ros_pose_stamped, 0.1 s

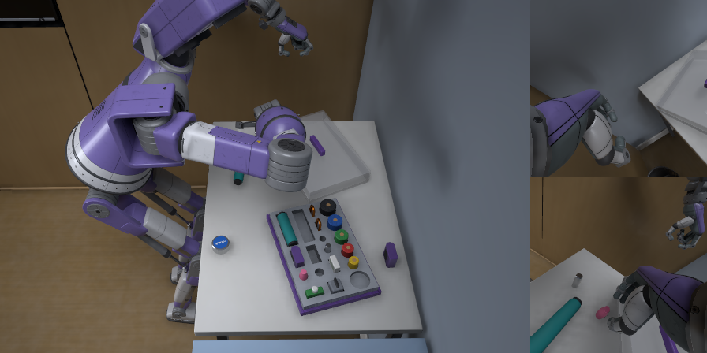R 318 60 88, 0 -1 -100, 1 100 -1, 35, tips 15 22 124, 24 72 125, 6 72 126, -10 40 66. L 423 354 191, 1 0 -100, -100 1 -1, 18, tips 17 -24 106, 17 -70 108, 6 -44 74, -10 -41 65. Base. Camera 309 -1013 1141, 1 66 -75, 100 -1 0
right_pose: {position: {x: 0.3185, y: 0.0599, z: 0.0884}, orientation: {x: 0.006, y: 1.000, z: -0.005, w: 0.002}}
right_gripper: {position: 0.0346}
right_thumb: {thumb_x: 0.0150, thumb_y: 0.0224, thumb_z: 0.1239}
right_index: {index_x: 0.0237, index_y: 0.0719, index_z: 0.1250}
right_middle: {middle_x: 0.0061, middle_y: 0.0721, middle_z: 0.1257}
right_ring: {ring_x: -0.0102, ring_y: 0.0400, ring_z: 0.0657}
left_pose: {position: {x: 0.4228, y: 0.3544, z: 0.1913}, orientation: {x: -0.703, y: 0.711, z: -0.002, w: 0.003}}
left_gripper: {position: 0.0182}
left_thumb: {thumb_x: 0.0170, thumb_y: -0.0237, thumb_z: 0.1062}
left_index: {index_x: 0.0168, index_y: -0.0700, index_z: 0.1077}
left_middle: {middle_x: 0.0064, middle_y: -0.0438, middle_z: 0.0741}
left_ring: {ring_x: -0.0098, ring_y: -0.0406, ring_z: 0.0655}
base: {forward: 0.0000, left: 0.0000, turn_left: 0.000}

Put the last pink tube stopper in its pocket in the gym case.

right_pose: {position: {x: 0.3117, y: 0.0702, z: 0.0724}, orientation: {x: -0.011, y: 1.000, z: 0.000, w: 0.002}}
right_gripper: {position: 0.0348}
right_thumb: {thumb_x: 0.0151, thumb_y: 0.0221, thumb_z: 0.1240}
right_index: {index_x: 0.0237, index_y: 0.0721, index_z: 0.1250}
right_middle: {middle_x: 0.0060, middle_y: 0.0720, middle_z: 0.1258}
right_ring: {ring_x: -0.0103, ring_y: 0.0401, ring_z: 0.0657}
left_pose: {position: {x: 0.4216, y: 0.3581, z: 0.1915}, orientation: {x: -0.705, y: 0.710, z: 0.000, w: 0.002}}
left_thumb: {thumb_x: 0.0169, thumb_y: -0.0237, thumb_z: 0.1062}
left_index: {index_x: 0.0165, index_y: -0.0698, index_z: 0.1076}
left_middle: {middle_x: 0.0064, middle_y: -0.0438, middle_z: 0.0742}
left_ring: {ring_x: -0.0097, ring_y: -0.0406, ring_z: 0.0652}
base: {forward: 0.0000, left: -0.0002, turn_left: 0.000}
